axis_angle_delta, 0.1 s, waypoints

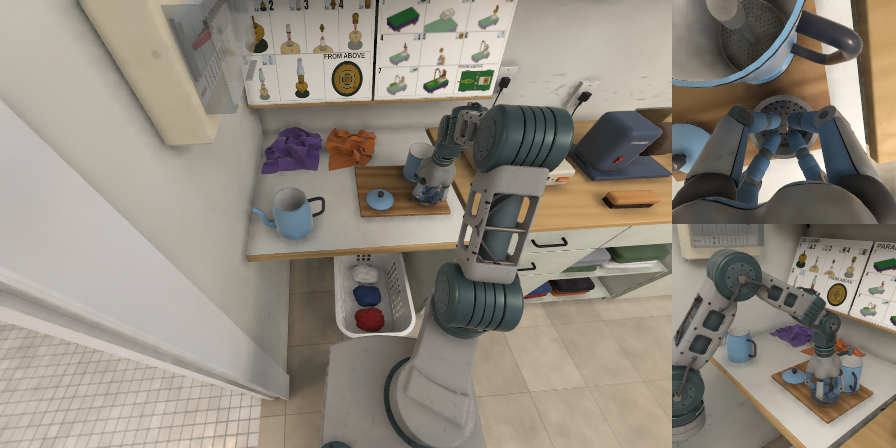R 643 -82 42, 12 -2 -99, -79 -60 -9, 21, tips 0 -20 157, 20 0 157, 0 20 158, -19 0 157. Base. Camera 14 169 678, 60 5 -80, 8 -100 0

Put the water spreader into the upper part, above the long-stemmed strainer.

position: 0.0 0.0 -0.4; rotation: -0.27 0.65 0.71 0.5; gripper: 0.9; thumb: 0.0 0.6 0.0; index: -0.5 0.0 0.0; middle: 0.0 -0.5 0.0; ring: 0.4 0.0 0.0
base: 0.0 0.0 0.0
